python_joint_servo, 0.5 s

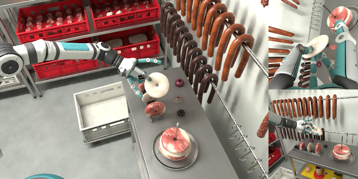R joints 3 54 66 -80 50 -45, 854 -227 276, 45 -77 -44, 19 57 -80, 9, tips 0 -12 146, 91 -30 145, 7 11 145, -7 11 146, -90 -29 145. Torso joints 798. Base. Camera 350 -848 1163, 36 53 -77, 78 -62 -6
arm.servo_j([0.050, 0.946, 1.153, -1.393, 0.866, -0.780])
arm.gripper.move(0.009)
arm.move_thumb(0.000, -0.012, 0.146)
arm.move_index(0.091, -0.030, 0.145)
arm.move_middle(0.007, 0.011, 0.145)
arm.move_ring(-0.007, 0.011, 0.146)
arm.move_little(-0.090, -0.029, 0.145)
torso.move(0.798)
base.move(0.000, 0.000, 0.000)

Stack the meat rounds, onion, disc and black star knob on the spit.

arm.servo_j([0.224, 0.957, 1.271, -1.855, 0.928, -0.773])
arm.gripper.move(0.000)
arm.move_thumb(0.000, 0.012, 0.128)
arm.move_index(0.090, -0.029, 0.145)
arm.move_middle(-0.003, -0.007, 0.132)
arm.move_ring(0.003, -0.009, 0.131)
arm.move_little(-0.089, -0.029, 0.145)
